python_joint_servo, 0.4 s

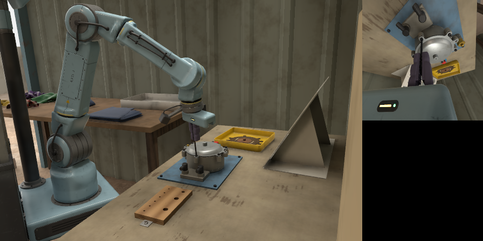R joints 58 13 15 113 -9 61 -71, 378 -276 139, 14 9 -99, -12 99 8, 3. Torso joints 389. Base. Camera -103 -985 405, 51 83 -24, 85 -53 -4
arm.servo_j([1.014, 0.235, 0.263, 1.966, -0.156, 1.070, -1.238])
arm.gripper.move(0.003)
torso.move(0.389)
base.move(0.000, 0.000, 0.000)

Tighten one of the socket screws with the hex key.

arm.servo_j([0.958, 0.238, 0.200, 1.963, -0.155, 1.069, -0.932])
arm.gripper.move(0.000)
